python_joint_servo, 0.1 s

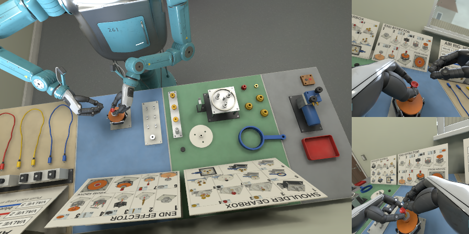R joints 97 72 -113 126 37 -11 109, 456 -151 992, -1 82 -58, 100 1 0, 0, tips 16 42 124, 24 52 125, 6 50 125. L joints 28 8 -56 113 -12 -61 101, 461 -109 938, 25 -80 -55, -96 -27 -5, 2, tips 15 -34 124, 16 -58 126, 7 -45 63. Torso joints 302. Base. Camera 824 151 1734, -33 1 -94, 17 98 -5
right.servo_j([1.700, 1.263, -1.980, 2.194, 0.646, -0.194, 1.900])
right.gripper.move(0.000)
right.move_thumb(0.016, 0.042, 0.124)
right.move_index(0.024, 0.052, 0.125)
right.move_middle(0.006, 0.050, 0.125)
left.servo_j([0.496, 0.132, -0.981, 1.973, -0.204, -1.059, 1.763])
left.gripper.move(0.002)
left.move_thumb(0.015, -0.034, 0.124)
left.move_index(0.016, -0.058, 0.126)
left.move_middle(0.007, -0.045, 0.063)
torso.move(0.302)
base.move(0.000, 0.000, 0.000)

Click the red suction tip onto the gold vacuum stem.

right.servo_j([1.706, 1.262, -1.987, 2.193, 0.651, -0.192, 1.897])
right.move_thumb(0.015, 0.045, 0.123)
right.move_index(0.024, 0.051, 0.124)
right.move_middle(0.006, 0.049, 0.124)
left.servo_j([0.496, 0.133, -0.980, 1.975, -0.203, -1.059, 1.763])
left.gripper.move(0.000)
left.move_thumb(0.015, -0.050, 0.118)
left.move_index(0.019, -0.040, 0.119)
